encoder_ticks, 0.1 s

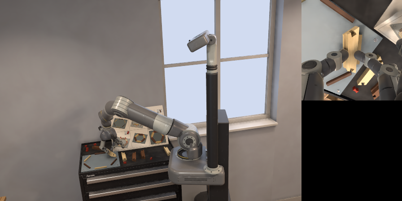R joints -7 59 -55 88 35 62 54, 622 -337 65, 7 -16 -99, -67 -74 7, 10, tips 0 -19 174, 30 95 176, 0 15 177, -30 95 176. Torso joints 891. Base. Camera 15 1476 1007, 15 -94 -30, -99 -13 -7
1973,2716,1419,3045,2444,2749,2665,10,0,-19,174,30,95,176,0,15,177,-30,95,176,891,0,0,2048

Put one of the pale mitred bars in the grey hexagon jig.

1965,2729,1422,3017,2437,2760,2682,0,0,-15,173,30,96,176,0,6,174,-30,95,176,891,0,0,2048
